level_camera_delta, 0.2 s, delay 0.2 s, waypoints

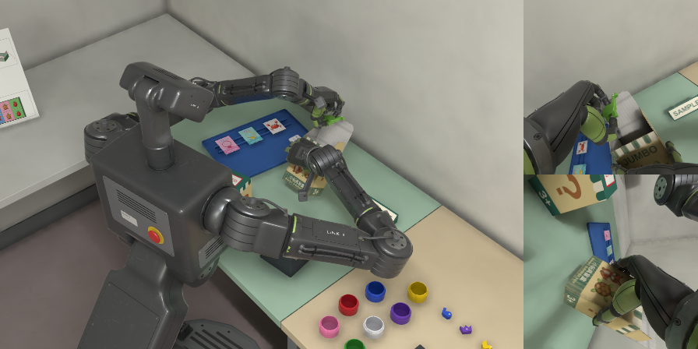R 106 1262 1357, 33 79 52, -81 -5 58, 96, tips 16 -14 122, 22 106 124, 3 101 126, -13 99 122, -28 105 102. L 164 1158 1419, 19 98 2, -74 15 -66, 15, tips 18 -26 107, 17 -67 108, 6 -45 63, -10 -42 56, -22 -42 51. Base. Camera 1396, -1 69 72, 100 2 0

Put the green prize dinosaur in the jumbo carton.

R499500501498501500491t499513503i500491503m500494500r501498500l500501499 L505537497500500498485t500495498i501507497m500501501r500501501l501500500 B500500500
